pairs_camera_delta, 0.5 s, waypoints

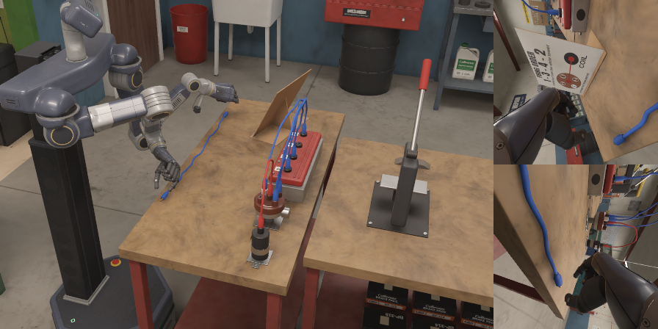R -295 79 1894, -24 92 -32, 96 16 -24, 21, tips 15 21 125, 15 72 126, 7 43 74, -10 40 66, -21 39 60. L -71 -277 2335, 23 14 96, -96 -11 24, 21, tips 15 -21 124, 15 -72 125, 6 -43 74, -10 -40 66, -21 -39 59. Base. Camera 1137, 1 -84 -54

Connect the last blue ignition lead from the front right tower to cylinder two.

R: position x=+0 y=+0 z=+0 grip=-1 thumb thumb_x=+0 thumb_y=-1 thumb_z=+0 index index_x=-1 index_y=+0 index_z=+0 middle middle_x=-1 middle_y=+0 middle_z=-1 ring ring_x=+0 ring_y=+0 ring_z=-1 little little_x=+0 little_y=+0 little_z=+0 | L: position x=-27 y=+5 z=+85 rotation rx=+3.1 ry=+1.1 rz=+2.9 grip=-1 index index_x=+0 index_y=+0 index_z=+0 middle middle_x=-1 middle_y=+0 middle_z=+0 ring ring_x=+0 ring_y=+0 ring_z=+0 little little_x=+0 little_y=+0 little_z=+0
